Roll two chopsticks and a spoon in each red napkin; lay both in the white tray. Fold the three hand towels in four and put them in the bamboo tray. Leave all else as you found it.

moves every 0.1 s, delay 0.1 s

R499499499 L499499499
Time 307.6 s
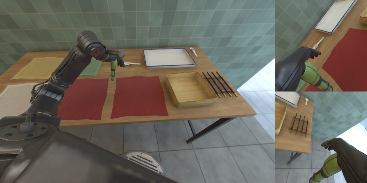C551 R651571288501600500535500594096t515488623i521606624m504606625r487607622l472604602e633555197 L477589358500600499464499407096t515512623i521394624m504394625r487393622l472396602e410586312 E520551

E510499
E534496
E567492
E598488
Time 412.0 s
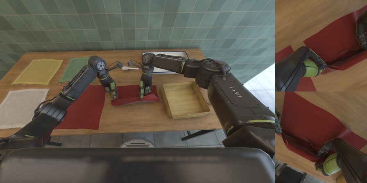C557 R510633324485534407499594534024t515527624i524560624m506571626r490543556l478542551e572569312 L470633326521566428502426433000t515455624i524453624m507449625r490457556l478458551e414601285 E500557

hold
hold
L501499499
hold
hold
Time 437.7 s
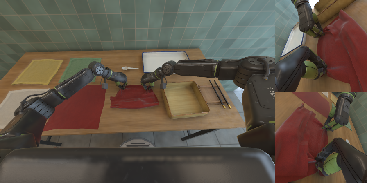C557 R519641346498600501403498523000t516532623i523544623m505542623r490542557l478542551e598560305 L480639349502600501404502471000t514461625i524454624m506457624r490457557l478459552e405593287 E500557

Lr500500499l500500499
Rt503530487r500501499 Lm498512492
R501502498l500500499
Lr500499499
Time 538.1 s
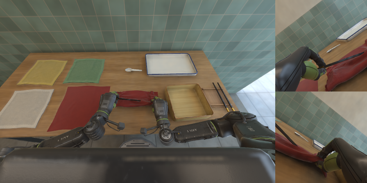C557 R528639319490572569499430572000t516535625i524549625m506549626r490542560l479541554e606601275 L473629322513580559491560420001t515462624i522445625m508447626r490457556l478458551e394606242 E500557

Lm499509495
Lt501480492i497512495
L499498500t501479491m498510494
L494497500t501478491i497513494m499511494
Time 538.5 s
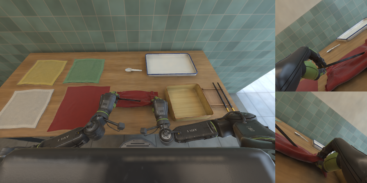C557 R528639319490572569499430572000t516535625i524549625m506549626r490542560l479541554e606601275 L473629322513580559491560420001t515462624i524445626m507447626r490457556l478458551e394606242 E500557

L489496500
L487496500t501479492
L487496501t501480492i498512495m499509495
L487497501
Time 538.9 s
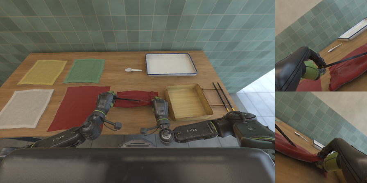C557 R528639320490572569499430572000t516535625i524549625m506549626r490542560l479541554e606601275 L469628323513580559491560420001t515462624i523446625m507447625r490457556l478458551e390603242 E500557

L487497500t501480492e487484501
L487496500500501501500e487483502
L487495501
L488496500
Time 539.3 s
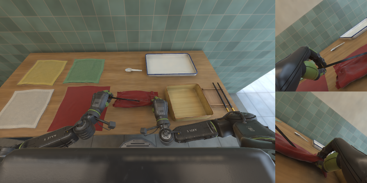C557 R528639320490572569499430572000t516535625i524549625m506549626r490542560l479541554e606601275 L463627323513580559491560421001t515462624i524446625m507447625r490457556l478458551e385596242 E500557

L488496500
L487497500
L489497500
L494497500500500500500
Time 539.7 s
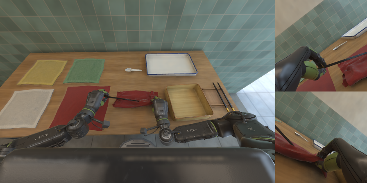C557 R528639319490572569499430572000t516535625i524549625m506549626r490542560l479541554e606601275 L457625324513580559490560421001t515462624i524446625m507447625r490457556l478458551e380590241 E500557

hold
hold
Lt502483493i497510496m499508496
Lt501486495i497508497m499506497
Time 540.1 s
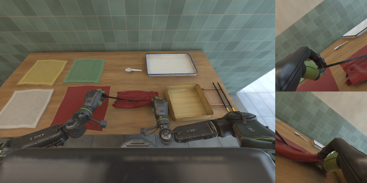C557 R528639319490572569499430572000t516535625i524549625m506549626r490542560l479541554e606601275 L456624324513580559491560421001t515462624i524446625m507447625r490457556l478458551e379588240 E500557

Rt499504499i500501500m500502499r500499501l501499501 L500499500500500499500t501487495
Rt499495499i501514502m500513500r500500502l500500502 L499498501500500498500
Rt499488500i501521501m500520500r500500502l500500502 L499497501500500498500
Rt500486500i500518501m500519500r500500502l500500502 L499497500500500498500
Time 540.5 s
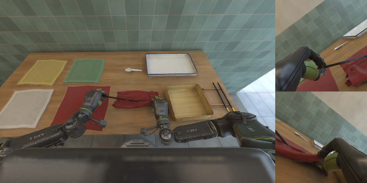C557 R528639320490572569499430572009t515533624i525557626m506557625r490541562l479540556e606601275 L455624324514580559492560421001t515463624i523446625m507447625r490457556l478458551e379587240 E500557

R501498498t500491500i499511499r500500502 L499497500500500497500
R501497497i499505499r500500502l500500502 L499497500500500497500
R501495495r500500502e500499502 L499497501500500498500
R501494494l500500501e500498502 L499497501500500498500
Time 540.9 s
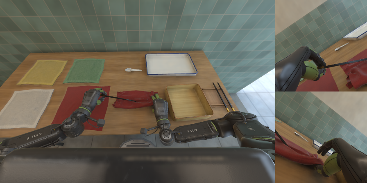C557 R528639319490572569499430572035t515522624i524571626m506572625r490541564l479540558e606600274 L455623324517579559494560420001t514463624i523446625m507447625r490457556l478458551e378585240 E500557

R501496496r500499501l500499501 L500498500500500498500
R501498498r500499501 L500499500
Lt503487496
hold
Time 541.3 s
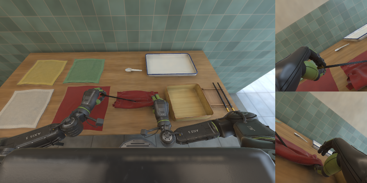C557 R529637317490572569499430572036t515521624i524572626m506572625r490541565l478539559e606600275 L455623325519579559496560420001t514462624i523446625m507447625r490457556l478458551e378585240 E500557

Rl501500500
R501499500
R503495500496499500500 L504499502497498498500
R505491501492498500500 L507499504493497496500
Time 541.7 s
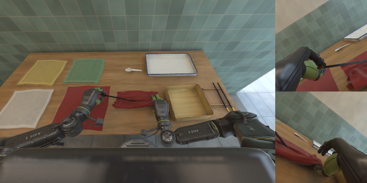C557 R529637317490572569499430572036t515521624i524572626m506572625r490540566l479539559e607600275 L455623325519579559496560420001t514462624i523446625m507447625r490457556l478458551e378585240 E500557

R506489502490497500500 L509499505491496494500
R507488503490496500500 L510500506491496494500
R507487503489496500500 L511501506491497494500
R507488503488496500500 L512502506491497495500
